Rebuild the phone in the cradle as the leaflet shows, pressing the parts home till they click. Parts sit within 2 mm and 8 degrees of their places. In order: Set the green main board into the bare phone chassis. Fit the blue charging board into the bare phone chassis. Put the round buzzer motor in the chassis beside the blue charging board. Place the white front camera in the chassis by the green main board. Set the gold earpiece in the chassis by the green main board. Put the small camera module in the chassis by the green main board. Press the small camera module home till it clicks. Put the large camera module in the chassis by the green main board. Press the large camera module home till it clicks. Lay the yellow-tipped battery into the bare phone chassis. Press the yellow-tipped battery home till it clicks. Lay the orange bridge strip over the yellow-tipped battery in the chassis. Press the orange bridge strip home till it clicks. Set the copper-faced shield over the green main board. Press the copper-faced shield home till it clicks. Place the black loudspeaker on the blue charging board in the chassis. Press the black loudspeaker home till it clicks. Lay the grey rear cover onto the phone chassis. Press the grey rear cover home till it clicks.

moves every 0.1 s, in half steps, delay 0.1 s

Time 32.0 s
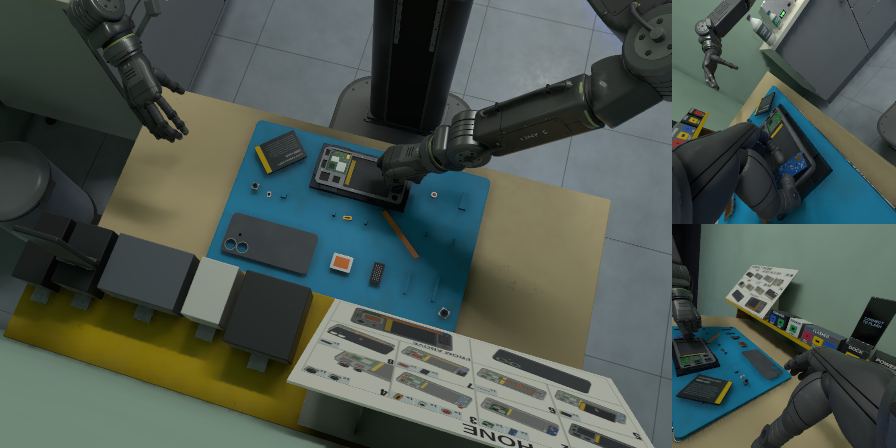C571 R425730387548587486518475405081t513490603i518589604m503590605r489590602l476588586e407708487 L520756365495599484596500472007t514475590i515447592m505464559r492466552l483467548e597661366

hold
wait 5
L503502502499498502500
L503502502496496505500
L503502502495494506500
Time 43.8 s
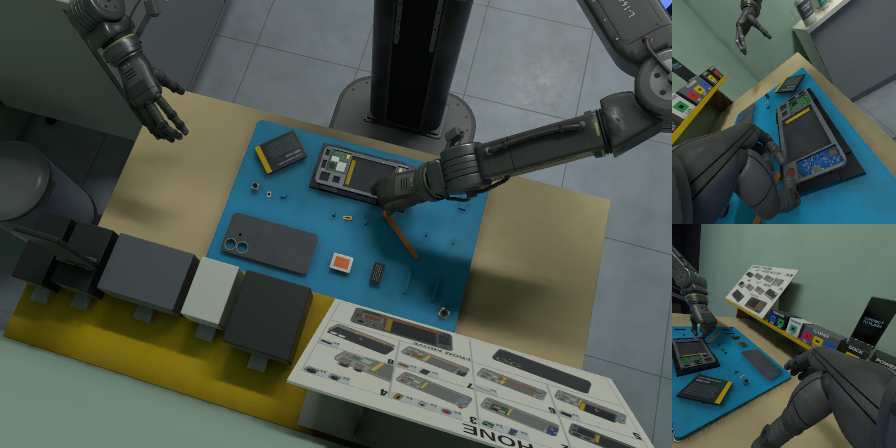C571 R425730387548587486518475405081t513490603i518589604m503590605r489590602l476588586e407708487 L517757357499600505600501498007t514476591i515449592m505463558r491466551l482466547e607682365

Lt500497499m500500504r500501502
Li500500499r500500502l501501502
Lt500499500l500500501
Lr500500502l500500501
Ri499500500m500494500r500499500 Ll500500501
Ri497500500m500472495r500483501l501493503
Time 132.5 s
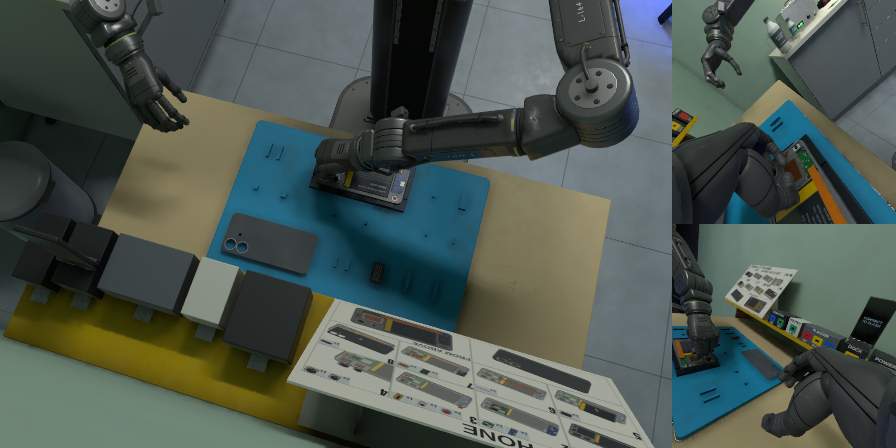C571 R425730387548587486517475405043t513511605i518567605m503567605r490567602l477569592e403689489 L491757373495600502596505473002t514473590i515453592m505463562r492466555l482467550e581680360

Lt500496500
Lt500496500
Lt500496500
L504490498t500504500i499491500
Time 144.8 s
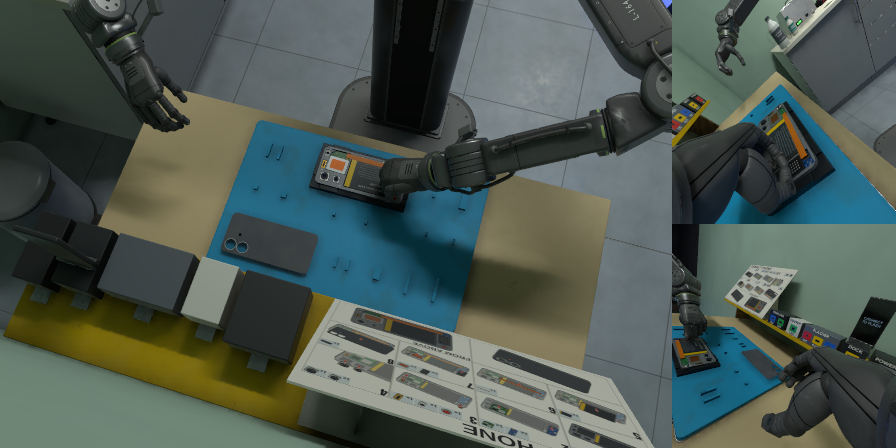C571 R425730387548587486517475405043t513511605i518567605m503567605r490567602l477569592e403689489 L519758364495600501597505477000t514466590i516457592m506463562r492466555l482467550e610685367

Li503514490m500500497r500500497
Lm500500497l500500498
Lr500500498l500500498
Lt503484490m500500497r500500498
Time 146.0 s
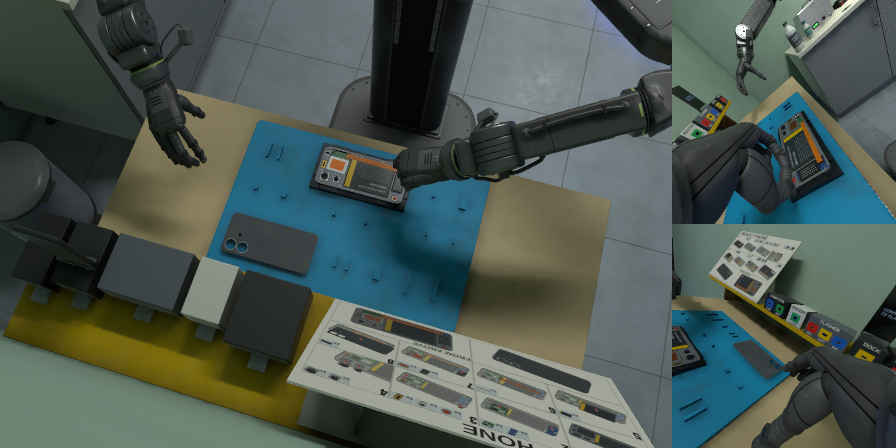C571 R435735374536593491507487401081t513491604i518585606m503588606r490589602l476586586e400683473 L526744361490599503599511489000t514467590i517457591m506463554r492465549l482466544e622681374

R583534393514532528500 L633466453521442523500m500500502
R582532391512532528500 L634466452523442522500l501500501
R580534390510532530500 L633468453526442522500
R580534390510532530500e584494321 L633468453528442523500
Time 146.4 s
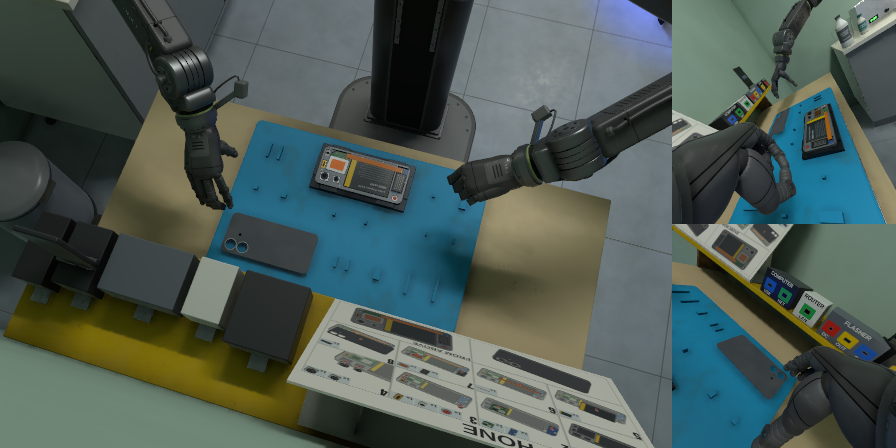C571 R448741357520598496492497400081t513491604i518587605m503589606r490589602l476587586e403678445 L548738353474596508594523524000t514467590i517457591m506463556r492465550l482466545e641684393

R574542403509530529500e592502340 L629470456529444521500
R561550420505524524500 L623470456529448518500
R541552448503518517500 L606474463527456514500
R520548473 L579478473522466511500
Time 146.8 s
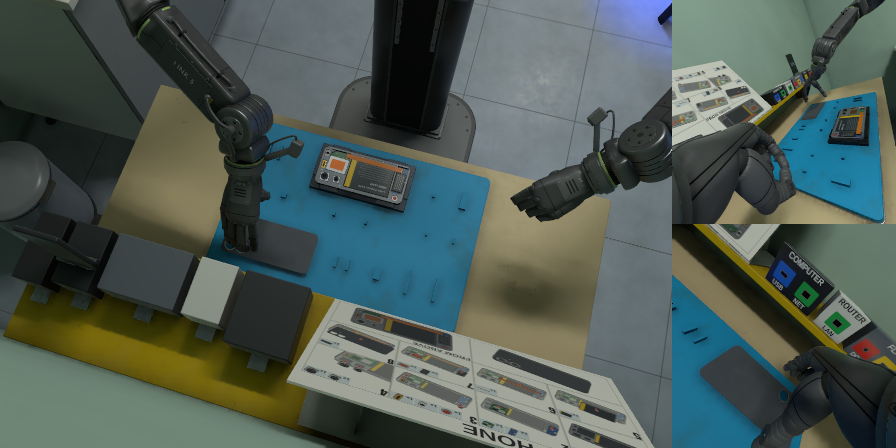C571 R460748340504600500476501403081t513491604i518587605m503589606r490589602l476587586e417678418 L569733346459590512578528556000t514467590i517457591m506463557r492465551l482466546e650686410

R504536491 L551484485514478508500t500498499
R498522499
R499512502 L508496499
R499504502
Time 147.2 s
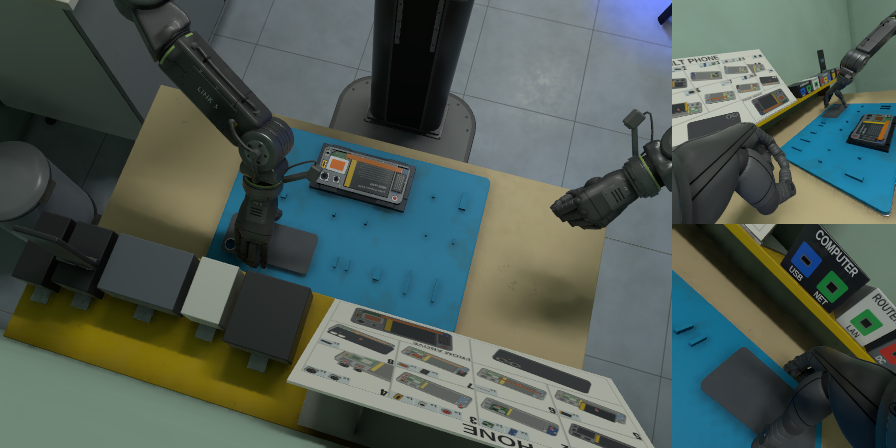C571 R462755337501600500472500404081t513491604i518587605m503589606r490589602l476587586e422682412 L580730342452586514566525570000t514467590i517457591m506463557r492465551l482466546e652686416

Lt501498499
hold
Li500502499
hold
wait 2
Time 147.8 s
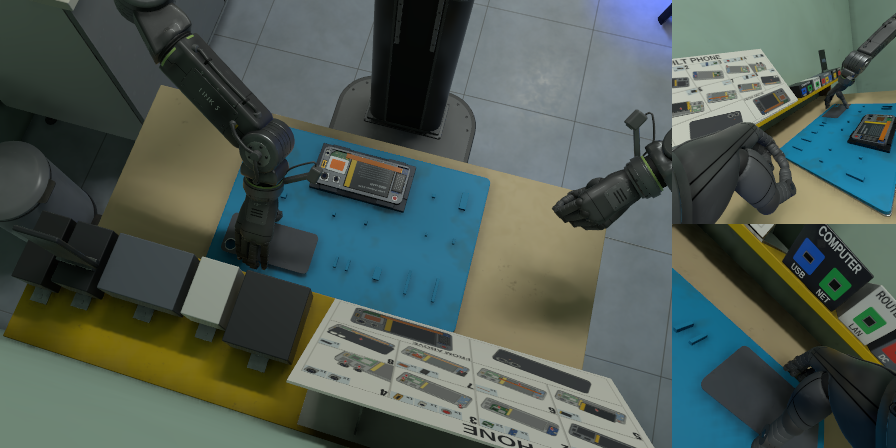C571 R462756337500600500472500404081t513491604i518587605m503589606r490589602l476587586e422682412 L580730342452586514566525571000t514467590i516457591m506463557r492465551l482466546e652686416

hold
R496498502 L495498504
R495498504
hold
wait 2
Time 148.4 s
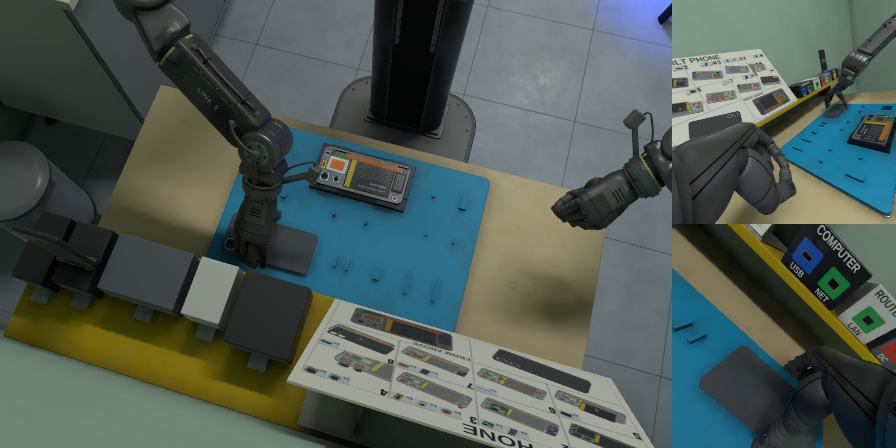C571 R462756337500600500472500404081t513491604i518587605m503589606r490589602l476587586e422682412 L580730342452586514566525571000t514467590i516457591m506463557r492465551l482466546e652686415

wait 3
R500510503
R500518503
R502524501
R499522502
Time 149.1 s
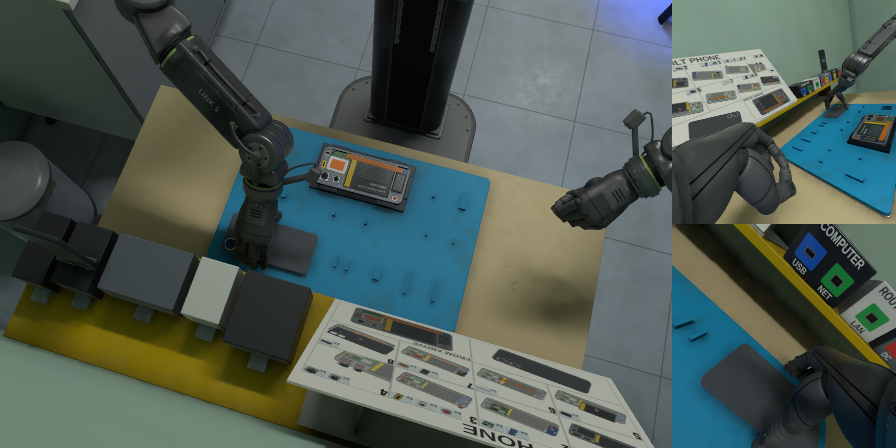C571 R462758337500600500472500404081t513491604i518587605m503589606r490589602l476587586e422683412 L580730342452586514566525571000t514467590i516457591m506463557r492465551l482466546e652686415

R499514502
hold
hold
R499502502502500501500
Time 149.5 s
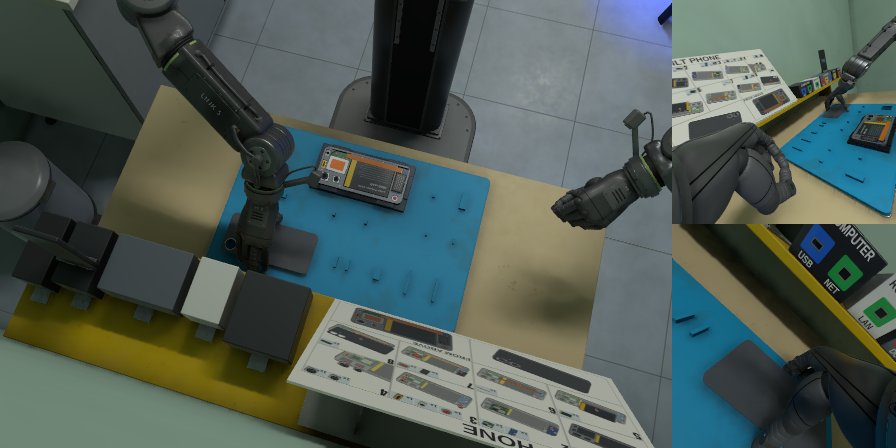C571 R462760337500600500472500404081t513491604i518587605m503589605r490589602l476587586e422685412 L580730342452586514566525571000t514467590i516457591m506463557r492465551l482466546e652686415

R499502502
hold
hold
Rt500508501i500495501m500495500r500496500l500497502
Ri500495501
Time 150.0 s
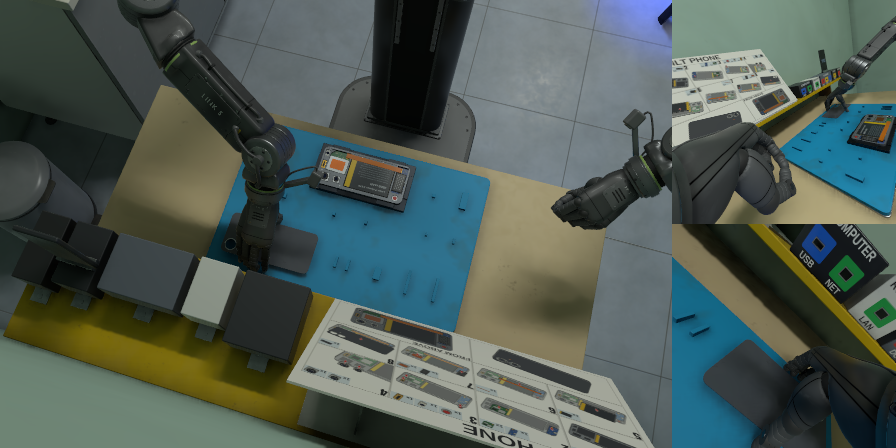C571 R462760336499600500472500404081t513491604i518587605m503589605r490589602l476587586e423685411 L580730342452586514566525571000t514467590i516457591m506463557r492465551l482466546e652686415

Ri500497500r500496500l500497502
Rt499500500i500504499m500494500r500496500l500496502
Rr500496500
Rm500494501r500496500l500496502
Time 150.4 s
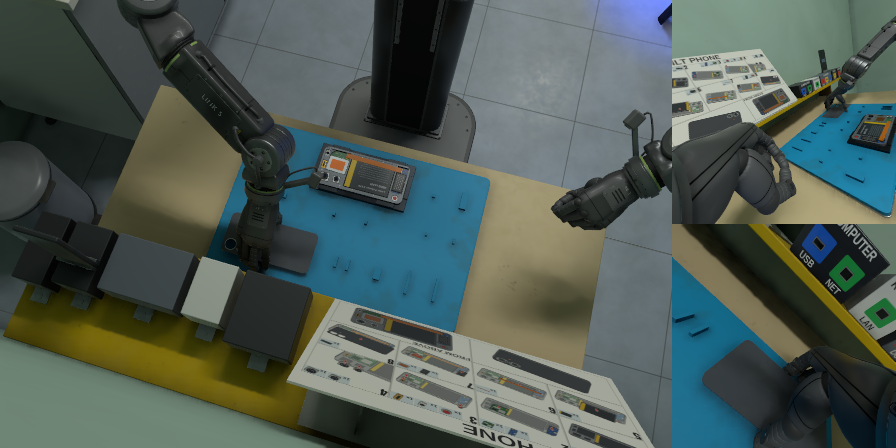C571 R462760336499600500472500404077t513495604i517583606m503587605r490584602l476584588e423685411 L580730342452586514566525571000t514467590i516457591m506463557r492465551l482466546e652686415

Rm500494500r500496500
Rr500501500l500497501
Rt500501500l501496502
Rm500493501
Rl500494501
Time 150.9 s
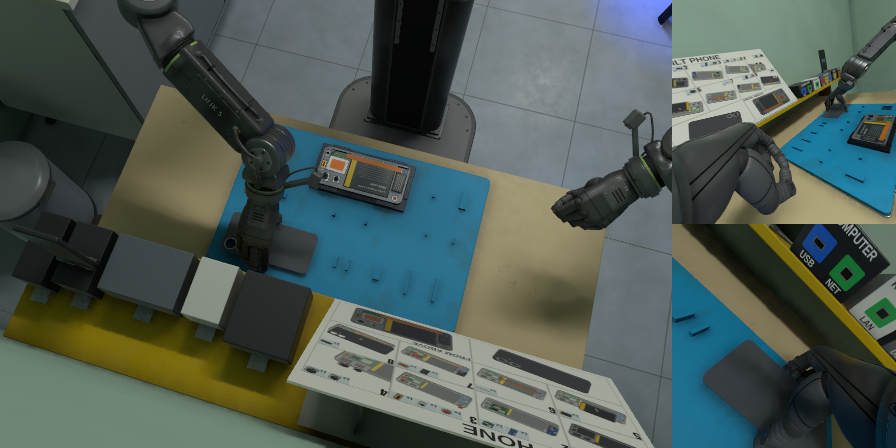C571 R462760336499600500472500404078t512494604i518587605m503583604r490582602l477578590e423685411 L580730342452586514566525571000t514467590i516457591m506463557r492465551l482466546e652686415

Rl500493501
hold
Rl500495500
Rl500495500
Rt500502501m500499501r500501500l500498500
Rt500507501i500498500m500498500r499500500l500512498
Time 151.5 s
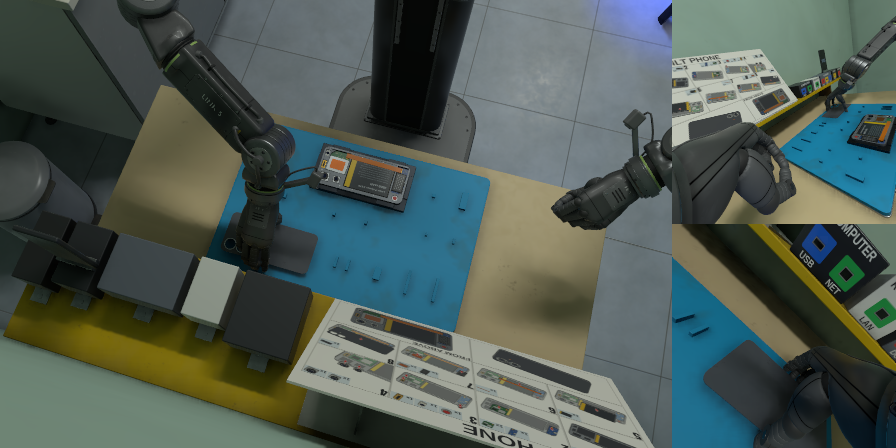C571 R462760336499600500472500404077t512495604i518587605m503582605r490583602l477568592e423685411 L580730342452586514566525571000t514467590i516457591m506463557r492465551l482466546e652686415

Rt500510501i500497501m500497500
Ri500497501
Rm500494501r500499500
R498498503i500497501m500495501r501499500
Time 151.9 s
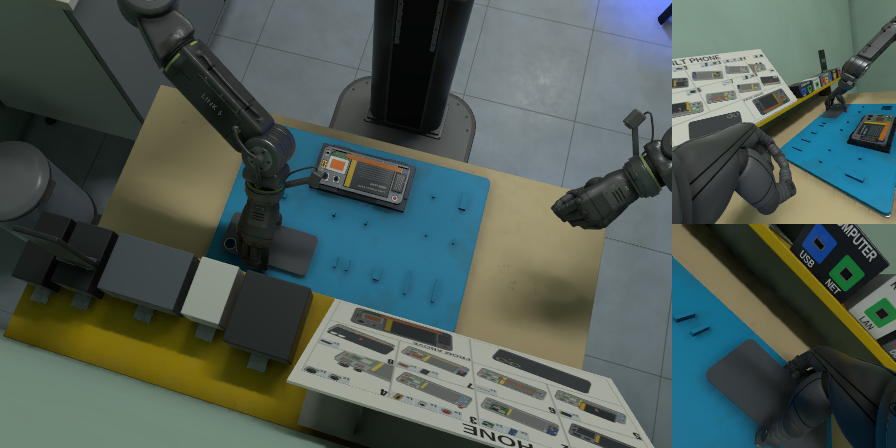C571 R462760336499600500472500404073t513498605i517585606m503583605r489584602l477579590e423685411 L580730342452586514566525571000t514467590i516457591m506463557r492465551l482466546e652686415

R498490503
R498478503r501499500
R500462503m500494500e498476503
R515452513e498472503
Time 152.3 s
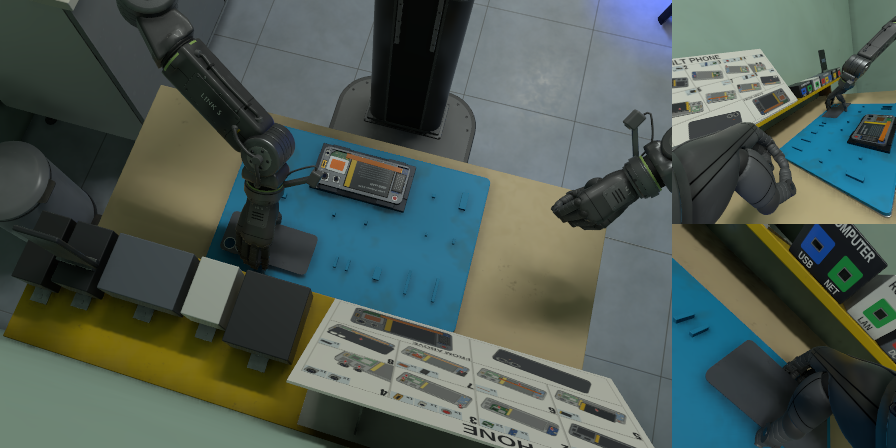C571 R462759337500600500472500404073t513498605i517584606m503583605r490583602l477580590e422684412 L580730342452586514566525571000t514467590i516457591m506463557r492465551l482466546e652686415

R542454533e504468498
R570464553
R591480572
R604490578
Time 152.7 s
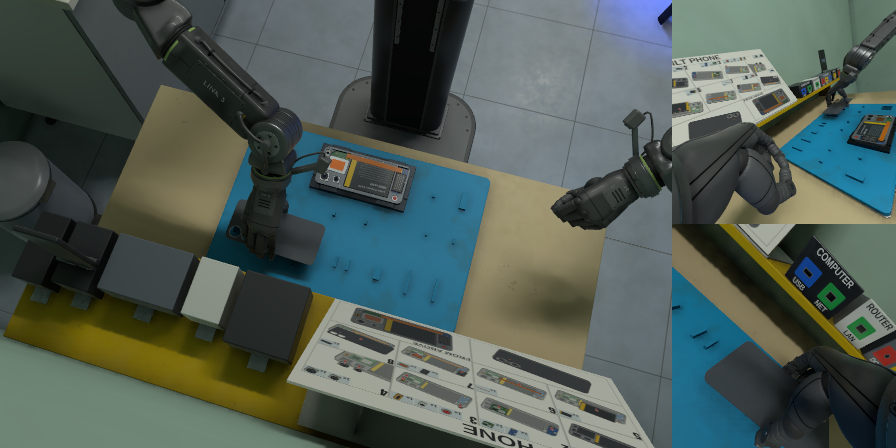C571 R467752341500600500472500404073t513498604i517584606m503582605r490583602l477580590e422679412 L580730342452586514566525571000t514467590i516457591m506463557r492465551l482466546e652686415

R607498583e536498467
R610500583e552478456
R609500585e576452447
R604500581i500499500m501495500r499498500e593438444
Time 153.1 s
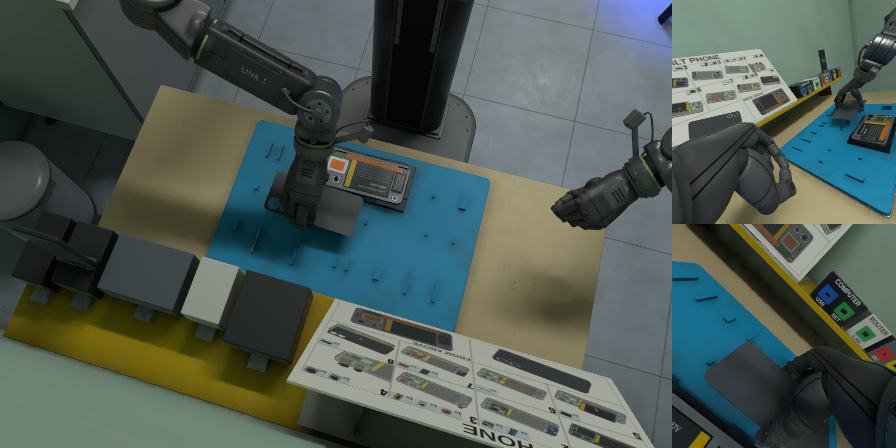C571 R485751354499600500472500404073t513498604i517584606m503582605r490583602l477580590e428678407 L580730342452586514566525571000t514467590i516457591m506463557r492465551l482466546e652686415

R593504573e599438449
R572510557e587456459
R546518539e563484472
R523520522e535502483
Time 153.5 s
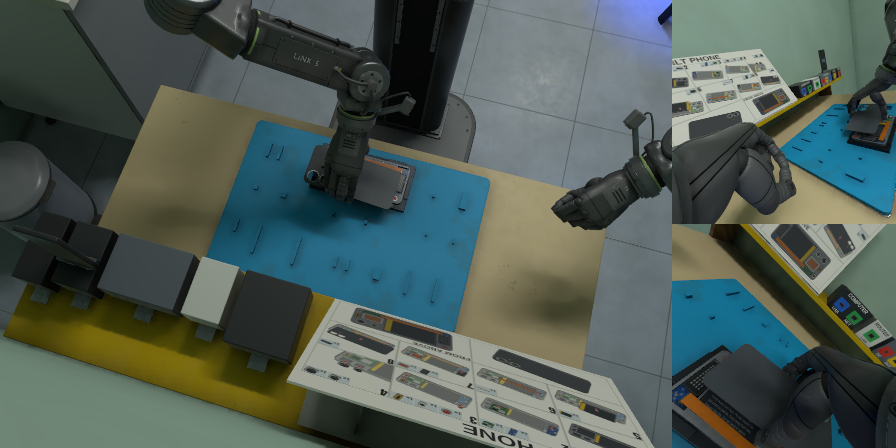C571 R501751366499600500472500404072t513497604i517583606m503582605r489582602l477580590e443669399 L580730342452586514566525571000t514467590i516457591m506463557r492465551l482466546e652686415

R507518510t499509501i500502499m500496500
R501512506
Li500501499
hold
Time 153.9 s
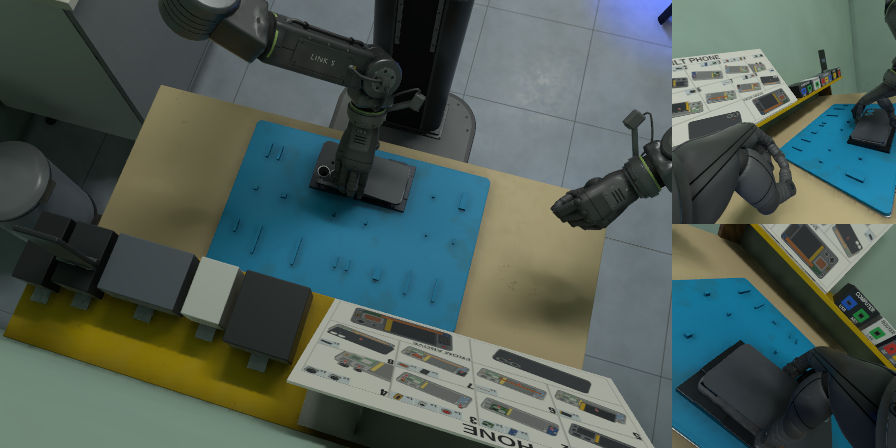C571 R504754368499600501472500404072t512497604i517583606m503582605r489582602l477580590e447669397 L580730342452586514566525571000t514467590i516457591m506463557r492465551l482466546e652686415

hold
R499498502 Li501501499
hold
hold
R499500502497500498500
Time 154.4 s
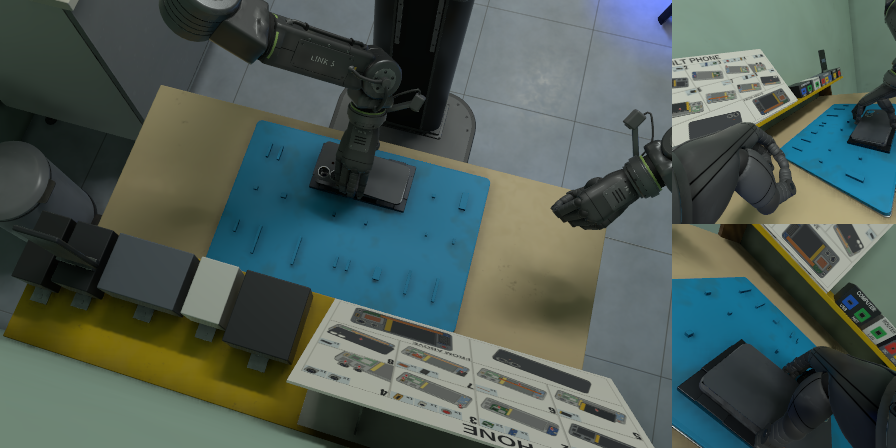C571 R504755368500600501472500404072t512497604i517583606m503582605r489582602l477580590e447670397 L580730342452586514566525571000t514467590i517457591m506463557r492465551l482466546e652686415

R498500503496500495500
R498500503495500494500 Li500502500
R498500503495498494500
R499500504495498494500
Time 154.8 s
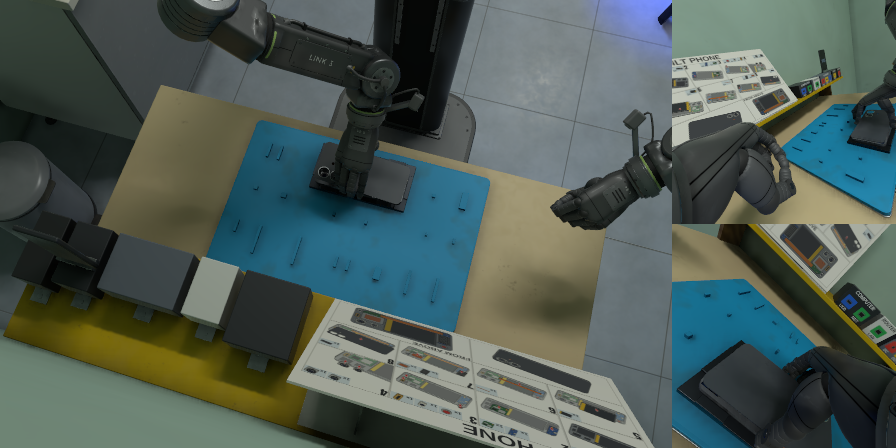C571 R504755368502600499472500404073t512497604i517583606m503582605r489582602l477580590e446670397 L580730342452586514566525571000t514466590i517457591m506463557r492465551l482466546e652686415

R499500504495498494500 Li500502499
R499500504496498492500
R498502503495498494500
R498504503495498494500
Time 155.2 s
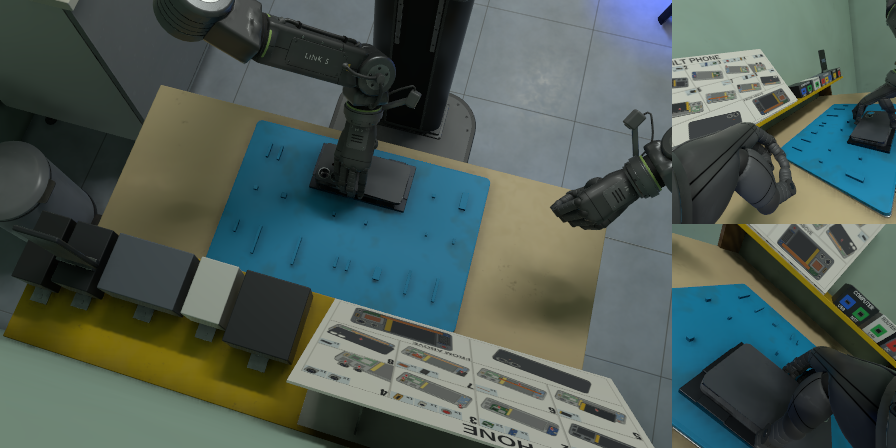C571 R504755368505600496473498404073t512497604i517583606m503582605r489582602l477580590e444671398 L580730342452586514566525571000t514466590i517457591m506463557r492465551l482466546e652686415

R498506503
R498508503498500496500
R498508503
hold
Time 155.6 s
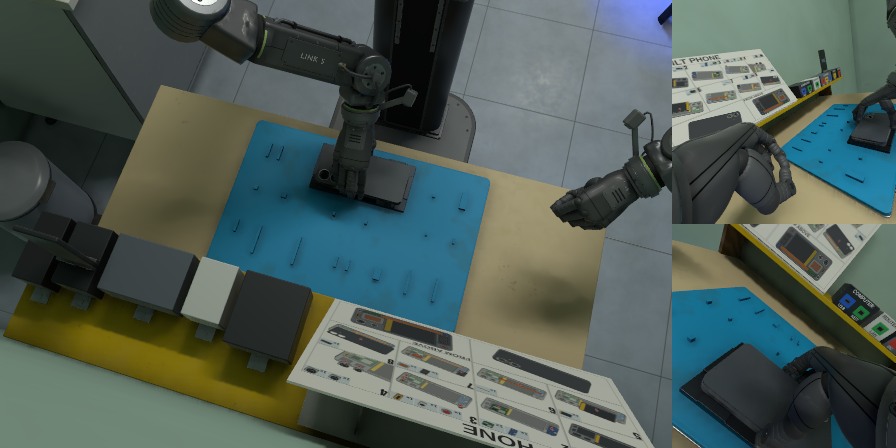C571 R504756368508600494473497404073t512497604i517583606m503582605r489582602l477580590e443673398 L580730342452586514566525571000t514466590i517457591m506463557r492465551l482466546e652686415

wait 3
Rt500509501m500496500r501498500
hold
hold
Rt500504501i500501500m500498500r500499500
Rt499500500i500501500m501500500r499500500
Rt500499500m500501500r499501500l500501500
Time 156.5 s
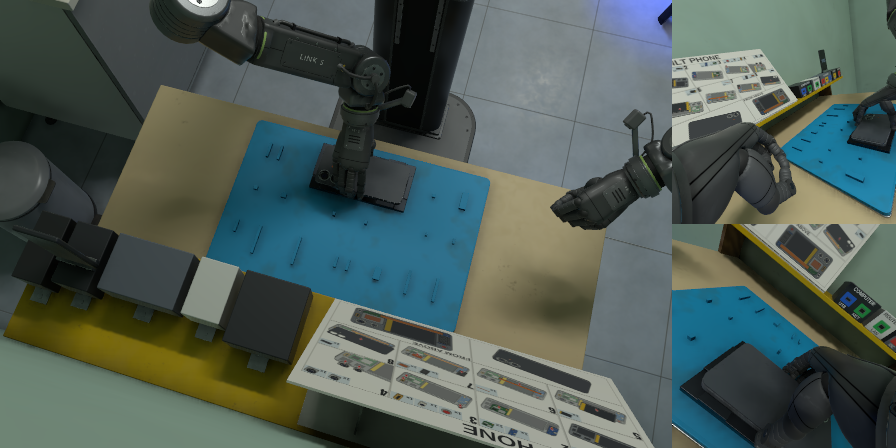C571 R504757369509599494473497404073t512497604i517583606m503582605r490582602l477580590e442673398 L580730342452586514566525571000t514466590i517457591m506463557r492465551l482466546e652686415

Rt500499500i500501500m500502500r500502500l500502499
Rt500498500m500503500r500503500l500503499
Rt500497500m500503500r500504500l500503499
Rt500494499i500503499m500506500r500506500l500507497
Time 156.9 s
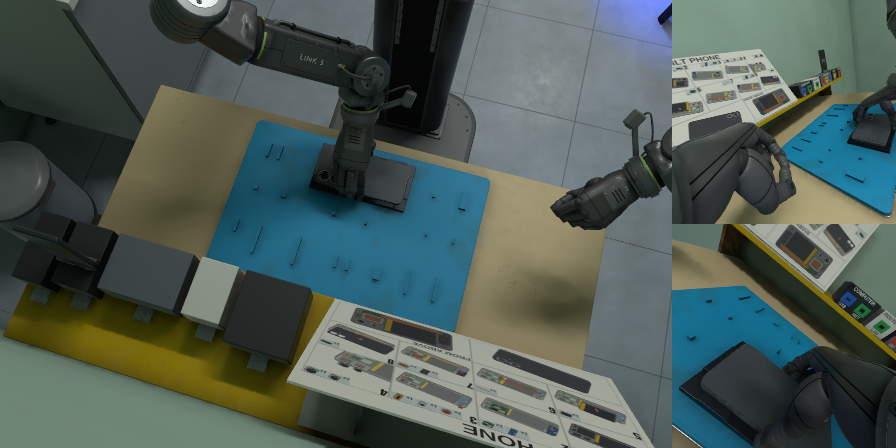C571 R504757368509599494473497404077t512495604i517584606m503584605r489584602l477580590e442673398 L580730342452586514566525571000t514466590i517457591m506463557r492465551l482466546e652686415

Ri500504499r500505500l500507496
hold
Ri500503499
R499492502i500502499l499502499
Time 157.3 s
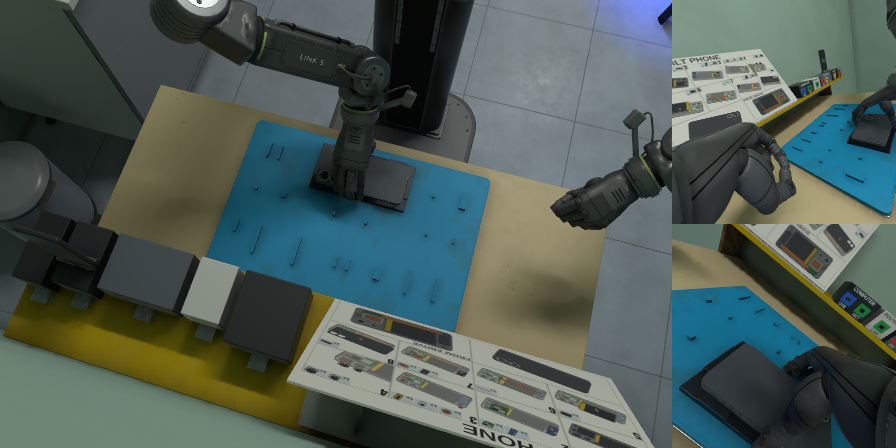C571 R504757368509599494473497404081t512489603i517587605m503589605r489590602l477586587e442674398 L580730342452586514566525571000t514466590i517457591m506463557r492465551l482466546e652686415

R499482502
R499478502
Re502484501
Li500501499
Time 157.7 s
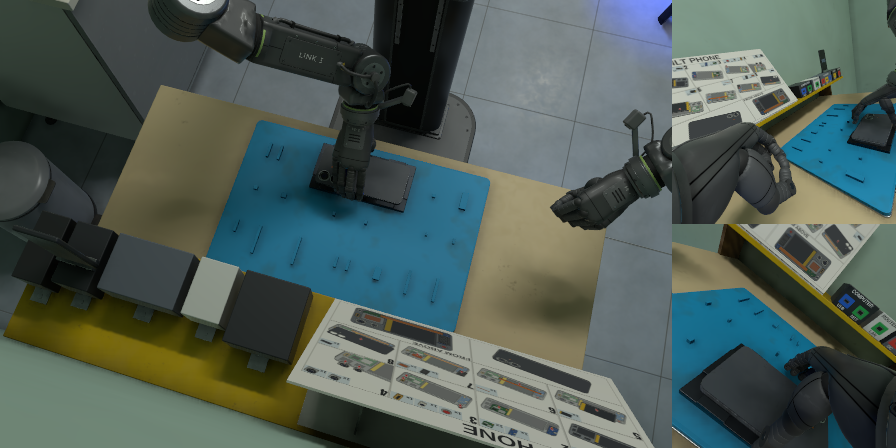C571 R504755368509599494473497404081t512489603i517589604m503590605r489590602l476588586e442672398 L580730342452586514566525571000t514466590i517457591m506463557r492465551l482466546e652686415

hold
hold
hold
R500498503500500503500t500503501i500493501m500497500r500497500l500498501
R500498503504500505500t500509501i500487501m500491500r500491500l500494503
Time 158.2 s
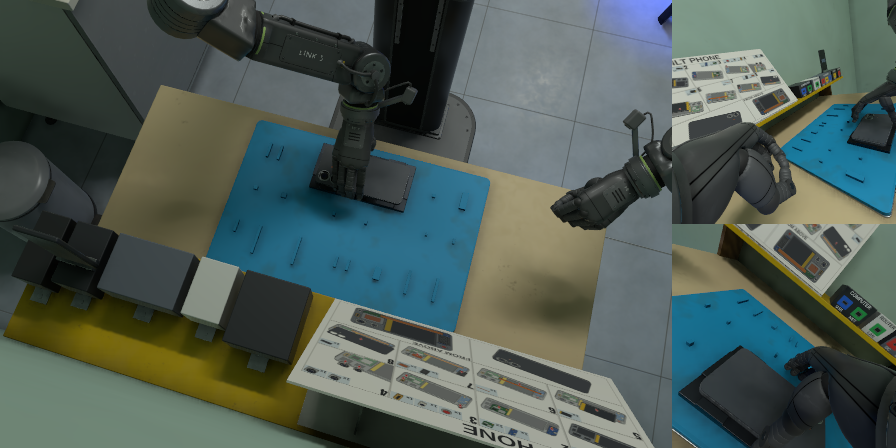C571 R504754368509599494473497404081t512489603i518589604m503590605r489590602l476588586e442671398 L580730342452586514566525571000t514466590i517457591m506463557r492465551l482466546e652686415

R499498502506500509500t500512501i500484501m500488500r500487500l500492504
R499498502509500511500t500511500i500488500m500488500r500488500
R499498502509500511500t500511500i500494500m500489500r500489500l501495503 Li500502499
R499498502507500510500t500505500i500497500m500498500l501492502
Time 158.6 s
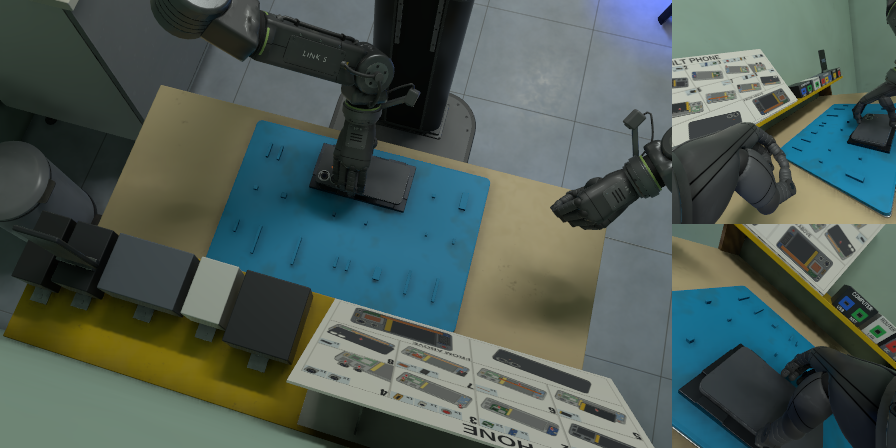C571 R504754368505600497473498404063t512500604i517573605m503578605r489578602l476581589e444670398 L580730342452586514566525571000t514466590i517457591m506463557r492465551l482466546e652686415

Rt501515500i500492500m500496500
Rt500501500i500499500m500499500l500499500
Rt501511500i500495500m500495500l499500499
Rt500497500i500504500m500498500l499502499
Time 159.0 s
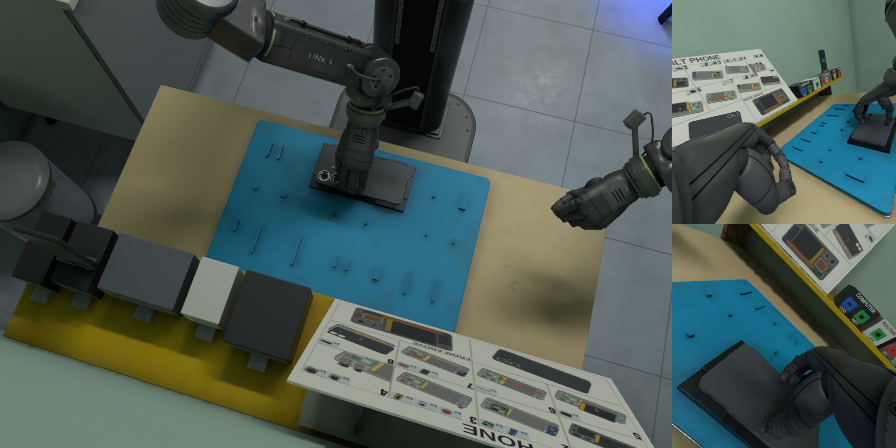C571 R504754368500600500473500404046t513511604i517567605m503573605r489571602l478571593e446669397 L580730342452586514566525571000t514466590i516457591m506463557r492465551l482466546e652686415

hold
R499500502
R499506502t500497500
R499512502
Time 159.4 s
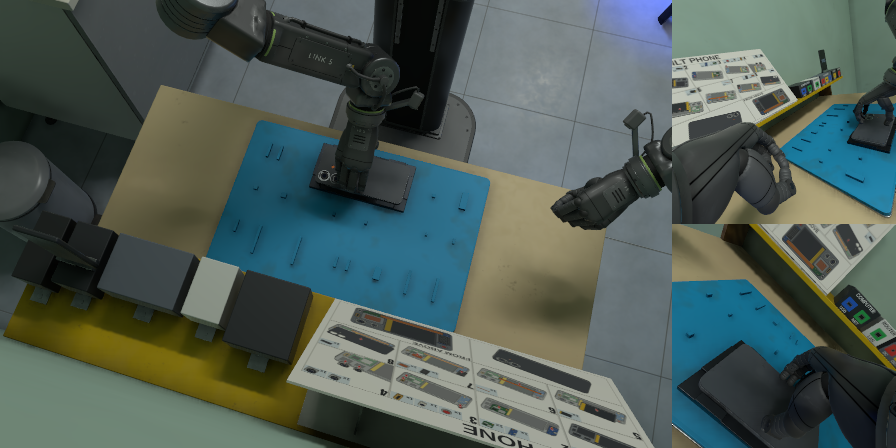C571 R504754368500600500473500404048t513509605i517570605m503571605r489571602l478570593e446669397 L580730342452586514566525571000t514466590i516457591m506463557r492465551l482466546e652686415

R498518503
R498518503
R498524503
R498528503
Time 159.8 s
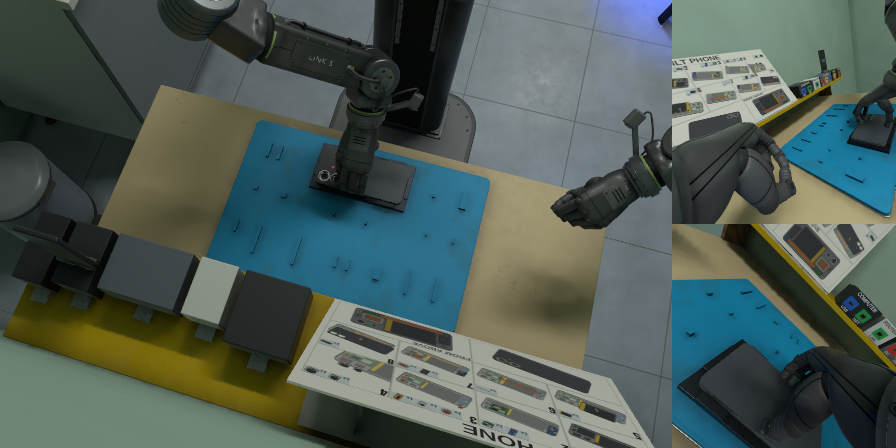C571 R504755368500600500474500404050t513508604i517571605m503571605r489571602l478570593e446670397 L580729342452586514566526571000t514466590i516457591m506463557r492465551l482466546e652686415

hold
R498526503
R498514503e507504498
R498502503i501500501e506494499
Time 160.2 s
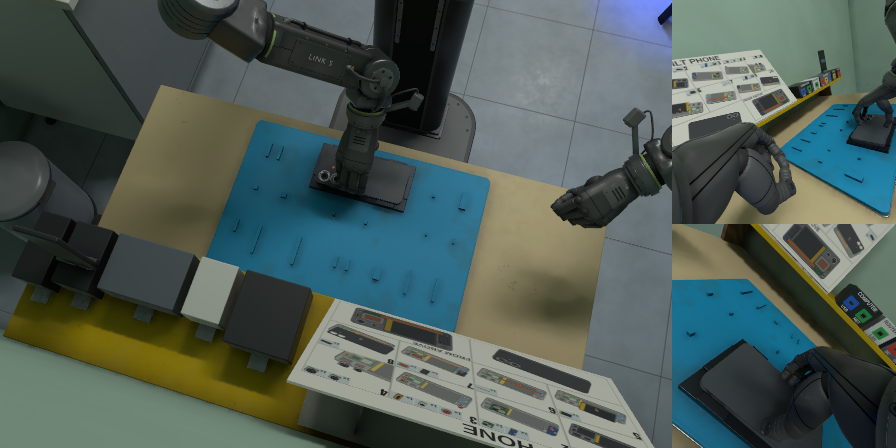C571 R504755368500600500473500404050t512508604i517571605m503570604r489571602l478570593e446671397 L580729342452586514566526571000t514466590i516457591m506463557r492465551l482466546e652686415

R498490503m501501502e503486502
R498480503
R498478503
Rm500500499
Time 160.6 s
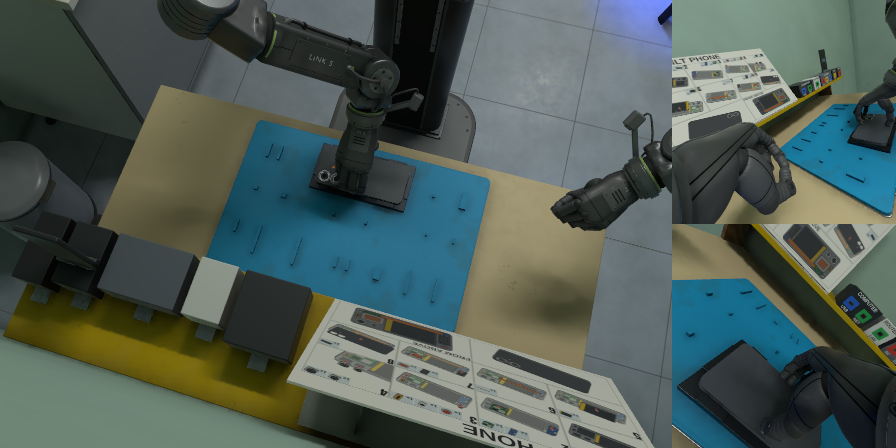C571 R504754368500600500473500404050t513508604i518571606m504571606r489571602l478570593e446669397 L580730342452586514566525571000t514466590i516457591m506463557r492465551l482466546e652686415

hold
Rm499499499
hold
hold
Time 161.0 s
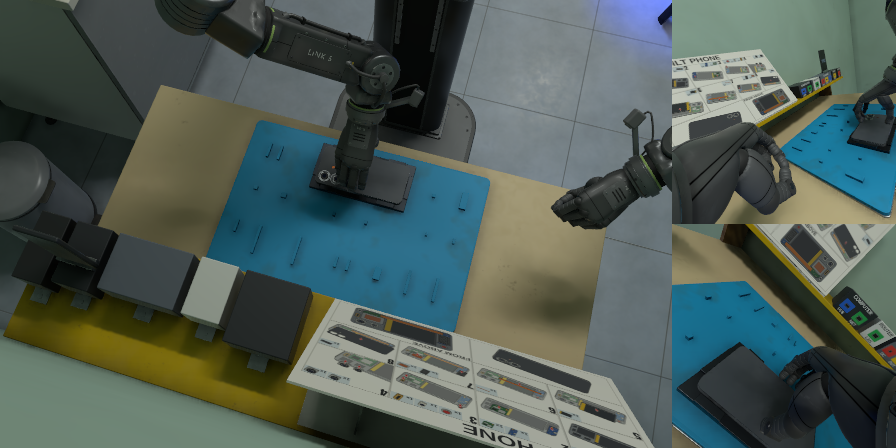C571 R504752368500600500473500404050t513508605i518571606m504571605r489571602l478570593e446668397 L580730342452586514566525571000t514466590i516457591m506463557r492465551l482466546e652686415

R495482504t500494500i499506499m500506500r500506500l500506498 Lt500501500i500499500m500500501r500500501
R488464506498498499500t500488500i499512499m500512500r500512500l499511496e489462515 Lt498510502i498488502m500500503r500500502l500500501
R458450514498492493500t500484499i500516499m500517500r500516500l499515494e449448542 Lt498521502i497477501m499500505r500500503l500500502
R425448522495486486500t500486499i500513499m500514500r500514500l499512495e407452573 Lt499522501i497475500l500500503
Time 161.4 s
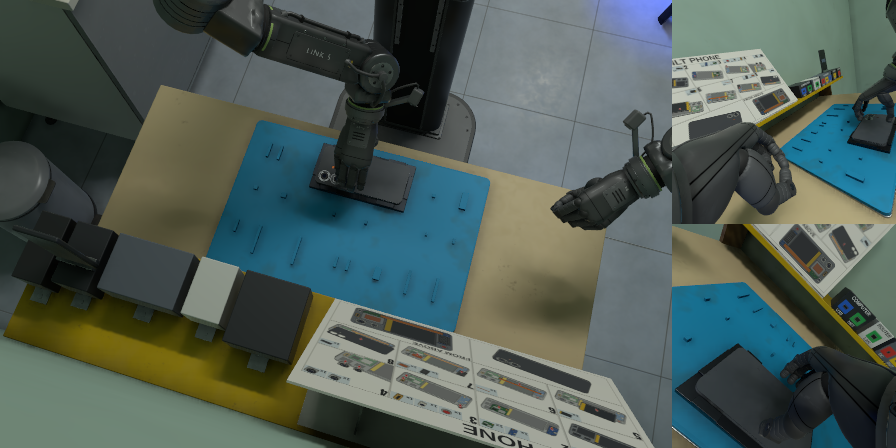C571 R503750368500600500474500404060t513503605i518576605m503576605r489576602l478573592e445666398 L580730342452586514566525571000t514468590i516455591m506463558r492465551l482466546e652686415

R392456530494482481500e353486613 Lt499516500i498483499l500500501
R374464534492478477500l499506497e322530652 Lt500508499m500500501r500500502l500500501
R366470538490476476500i500501500l499505497e322568690 Lt500503499l500500501
R365472540489476477500e344588718 Li500500499
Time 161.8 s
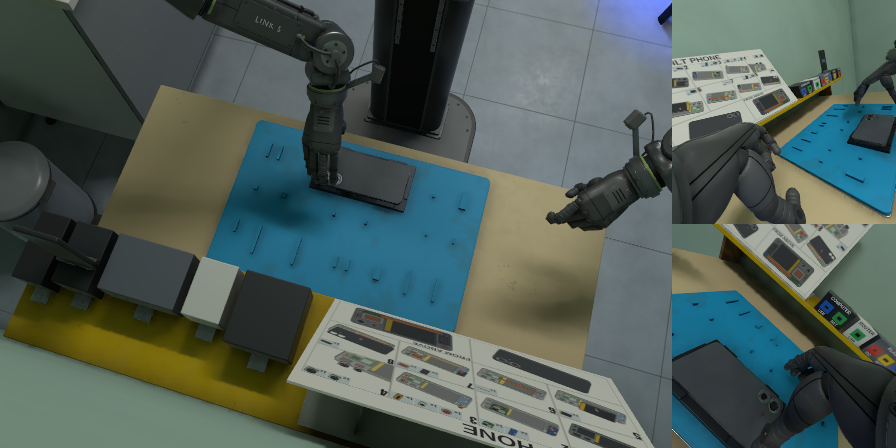C571 R489743372509600498483499402081t513489603i518589604m503589605r489590602l477584588e425661414 L580730342452586514566525571030t513490591i513431592m505463562r492465554l482466548e652686415

R365474540487476478500e381590735 Lt500499500i500501500r500501501l500501501
R363474539487476478500e426584731
R361476537487478478500e461572717
R361476537487478478500e490564691
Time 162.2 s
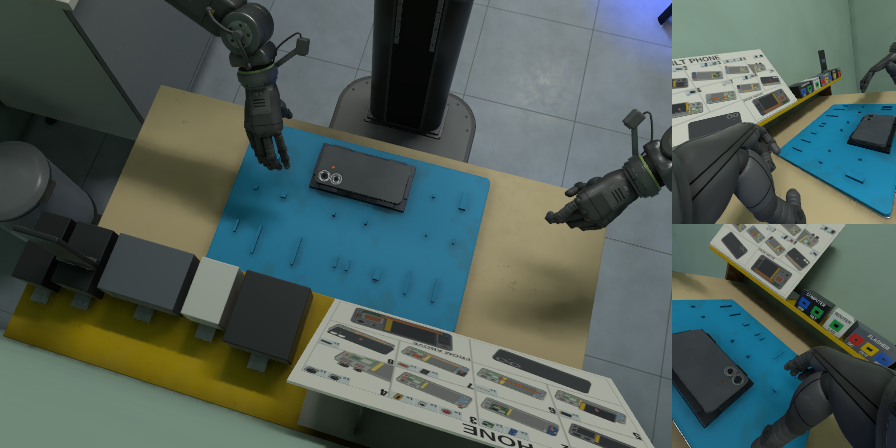C571 R467738377523597494497495400081t513489603i518588604m503589605r489590602l477585587e402675451 L579729342452586514566525571030t513490591i513431591m505463562r492466556l482467550e652686415

R362474536484478478500
R362474536481478479500
R369474533480478480500
R380474532481480481500
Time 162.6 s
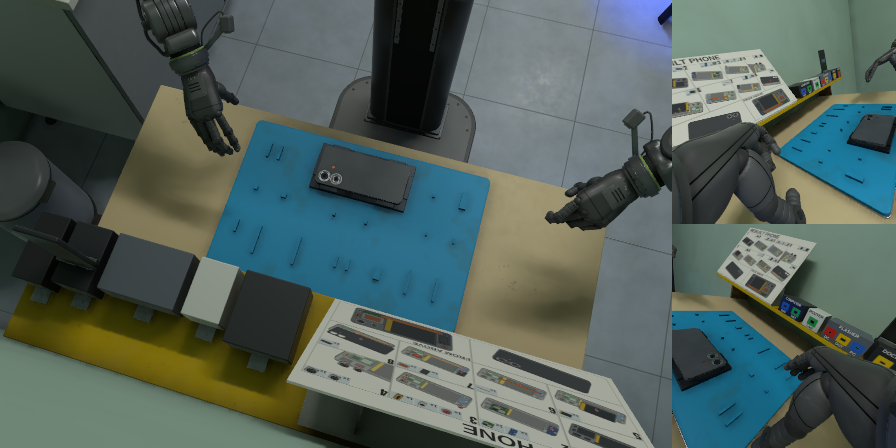C571 R445734383537593490508486401081t513490603i518588604m503590605r489590602l477585587e401685479 L579730342452586514566525571030t513490591i513431592m505463562r492466556l482467550e652686415

R407478526485484484500
R433482520488488489500
R463490513
R485496507497496498500
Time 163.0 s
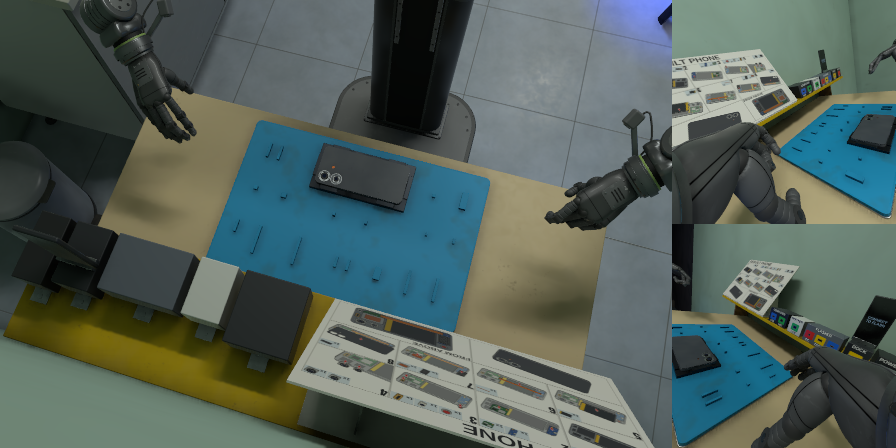C571 R427730387547587486515476404081t513489603i518588604m503590605r489590602l477586587e403688488 L579729342452586514566525571030t513490591i513431592m505463562r492466556l482467550e652686415

R498498503
hold
hold
hold
hold
